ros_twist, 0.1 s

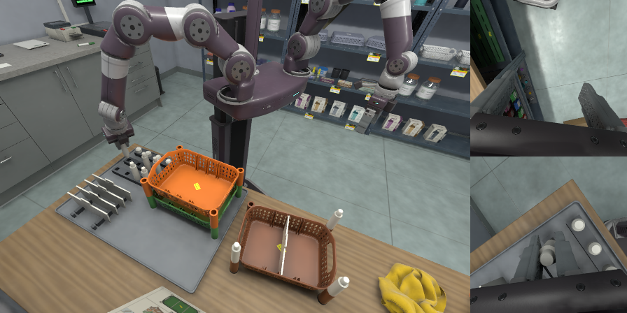R -221 -550 109, -41 1 -91, 4 100 -1, 22. L 423 157 253, 0 0 -100, 0 100 0, 94. Base. Camera 567 -671 680, -52 51 -68, 67 74 5

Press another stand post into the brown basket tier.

right_twist: {linear: {x: 0.136, y: 0.033, z: 0.230}, angular: {x: -0.03, y: 0.01, z: 0.14}}
right_gripper: {position: 0.000}
left_twist: {linear: {x: 0.000, y: 0.000, z: 0.000}, angular: {x: 0.00, y: 0.00, z: 0.00}}
left_gripper: {position: 0.094}
cmd_vel: {linear: {x: 0.000, y: 0.000}, angular: {z: 0.00}}
